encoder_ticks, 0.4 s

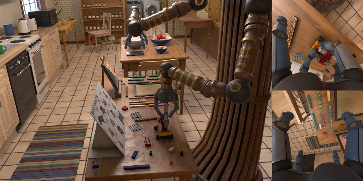R joints 29 66 79 95 -67 -102 -130, 259 -852 1074, 0 0 -100, 98 18 0, 195, tips 0 -110 179, 109 0 179, 0 109 179, -109 0 179. L joints 43 43 -106 113 41 -96 44, 466 18 855, 0 0 -100, -86 51 0, 22, tips 0 20 178, 126 0 172, 0 -21 179, -126 0 172. Torso joints 482. Base. Camera 1150 1199 1598, -36 -85 -39, -91 41 -4
2377,2801,2945,3134,1291,884,574,195,0,-110,179,109,0,179,0,109,179,-109,0,179,2533,2539,838,3334,2516,956,2545,22,0,20,178,126,0,172,0,-21,179,-126,0,172,482,0,0,2048

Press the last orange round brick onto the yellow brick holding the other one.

2376,2801,2945,3135,1291,884,574,195,0,-110,179,109,0,179,0,109,179,-109,0,179,2575,2592,866,3383,2578,925,2467,28,0,24,179,144,0,158,0,-24,179,-146,0,158,482,0,0,2048
